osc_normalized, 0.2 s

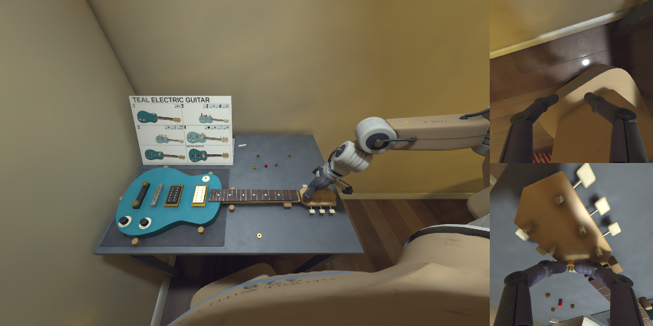R 326 -370 803, 21 12 -97, -50 87 0, 9, tips 0 -14 130, 0 11 130. L 50 331 431, 0 0 -100, 84 -54 0, 40, tips 0 28 146, 0 -28 147. Base. Head -20 49. Camera 94 -28 1346, 62 -23 -75, -34 -94 0

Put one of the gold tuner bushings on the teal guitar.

[0.000, 0.000, 0.000, 0.000, 0.000, 0.000, 0.79, 0.000, -0.036, 0.010, 0.000, 0.045, 0.014, 0.000, 0.000, 0.000, 0.000, 0.000, 0.000, 0.37, 0.000, 0.000, 0.000, 0.000, 0.000, 0.000, 0.000, 0.000, 0.000, 0.000, 0.000]
